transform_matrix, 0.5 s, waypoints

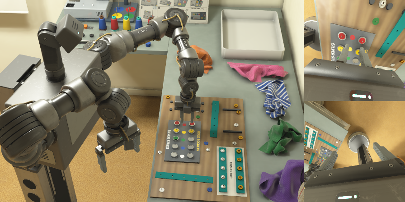R 372 -211 456, 0 0 -100, -50 -86 0, 110. L 403 397 69, 0 0 -100, 97 24 0, 32. Base. Camera 790 -994 1452, -28 70 -66, 94 35 -3
right matrix: 0.864 -0.504 0.002 0.372 -0.504 -0.864 -0.001 -0.211 0.003 0.000 -1.000 0.456; gripper: 0.110
left matrix: -0.240 0.971 -0.003 0.403 0.971 0.240 -0.003 0.397 -0.002 -0.004 -1.000 0.069; gripper: 0.032
base: 0.000 0.000 0.000

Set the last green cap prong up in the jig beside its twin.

right matrix: 0.864 -0.504 0.003 0.372 -0.504 -0.864 -0.001 -0.212 0.003 -0.001 -1.000 0.456
left matrix: -0.240 0.971 -0.001 0.429 0.971 0.240 -0.001 0.488 -0.001 -0.001 -1.000 0.056
